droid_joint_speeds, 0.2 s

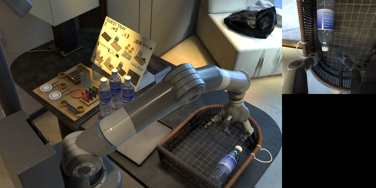R joints 24 53 26 76 -58 68 -105, 726 -151 890, 3 -20 -98, -18 96 -21, 44, tips 0 -35 176, 30 124 157, 0 32 178, -30 125 157. Torso joints 749. Base. Camera -201 -585 1934, 49 57 -66, 77 -64 2

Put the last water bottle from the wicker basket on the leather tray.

[0.05, 0.14, -0.03, -0.13, -0.01, -0.06, -0.11, 0.71, 0.000, 0.000, 0.000, 0.000, 0.000, 0.000, 0.000, 0.000, 0.000, 0.000, 0.000, 0.000, 0.000, 0.000, 0.000, 0.00]
